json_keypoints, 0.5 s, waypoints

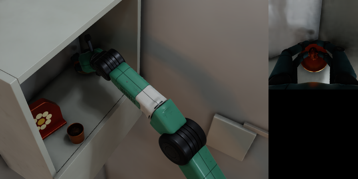R 758 372 1500, 80 28 -52, 33 -94 0, 19, tips 18 -18 146, 18 17 146, -18 20 147, -18 -20 147. Camera -80 379 2221, 66 -16 -74, -23 -97 0
{"arm": {"points": [661.3, 338.3, 1563.2, 751.2, 390.8, 1500.4, 764.2, 354.0, 1500.4], "thumb": [18.5, -17.6, 146.2], "index": [18.4, 17.4, 146.1], "middle": [-18.4, 19.9, 146.9], "ring": [-18.4, -19.8, 146.8]}}

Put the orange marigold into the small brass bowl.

{"arm": {"points": [661.7, 338.6, 1563.0, 750.8, 390.9, 1499.0, 764.0, 353.7, 1499.1], "thumb": [18.5, -17.8, 146.3], "index": [18.4, 17.8, 146.2], "middle": [-18.4, 9.3, 143.4], "ring": [-18.4, -8.2, 143.8]}}
